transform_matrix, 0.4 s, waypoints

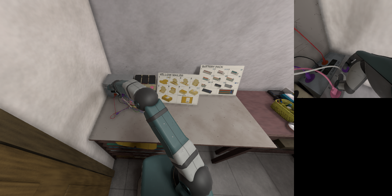R 685 491 152, 72 -10 -68, 7 99 -8, 10, tips 19 29 106, 18 64 107, 7 44 66. Base. Camera 19 176 757, 68 3 -74, 4 -100 0
matrix: -0.688 0.069 0.722 0.685 -0.009 0.995 -0.103 0.491 -0.725 -0.078 -0.684 0.152; gripper: 0.010; thumb: 0.019 0.029 0.106; index: 0.018 0.064 0.107; middle: 0.007 0.044 0.066
base: 0.000 0.000 0.000

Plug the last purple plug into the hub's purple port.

matrix: -0.848 0.356 0.392 0.612 0.339 0.934 -0.114 0.481 -0.407 0.037 -0.913 0.110; gripper: 0.011; thumb: 0.018 0.028 0.106; index: 0.018 0.065 0.108; middle: 0.007 0.044 0.073
base: 0.000 0.000 0.001
